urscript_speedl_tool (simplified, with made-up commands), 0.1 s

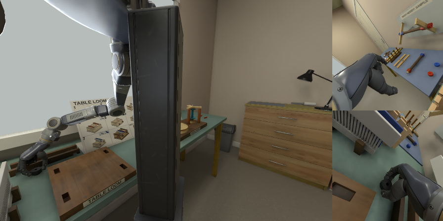R -636 416 519, 0 100 0, -67 0 -74, 33, tips 15 22 124, 24 70 126, 6 70 125, -10 40 63, -21 39 57. L -642 26 79, -41 91 -5, 85 40 34, 57, tips 15 2 124, 15 -96 125, 6 -44 74, -10 -40 66, -22 -39 60. Base. Camera 438, 0 21 98, 100 0 0

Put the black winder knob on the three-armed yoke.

right: speedl(in_tool([-0.001, -0.001, -0.006, 0.00, 0.00, 0.00]), a=5)
right: rq_move(208)
right: set_thumb([0.002, 0.011, -0.003])
right: set_index([0.002, -0.018, -0.010])
right: set_middle([0.001, -0.010, -0.004])
right: set_ring([0.000, 0.000, 0.000])
right: set_little([0.000, 0.000, 0.000])
left: speedl(in_tool([0.000, 0.000, 0.000, 0.00, 0.00, 0.00]), a=5)
left: rq_move(104)
left: set_thumb([0.000, 0.000, 0.000])
left: set_index([0.000, 0.000, 0.000])
left: set_middle([0.000, 0.000, 0.000])
left: set_ring([0.000, 0.000, 0.000])
left: set_little([0.000, 0.000, 0.000])
set_base([0.000, 0.000, 0.00])
